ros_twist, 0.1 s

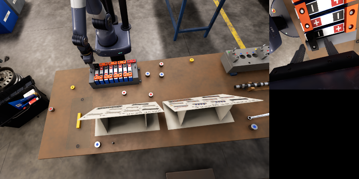R 304 -101 982, 0 -1 -100, 100 1 0, 57. Base. Camera 925 194 1756, -44 -2 -90, 8 99 -7

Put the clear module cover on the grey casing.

twist: {linear: {x: 0.148, y: -0.044, z: 0.135}, angular: {x: 0.00, y: 0.00, z: 0.00}}
gripper: {position: 0.097}
cmd_vel: {linear: {x: 0.000, y: 0.000}, angular: {z: 0.00}}
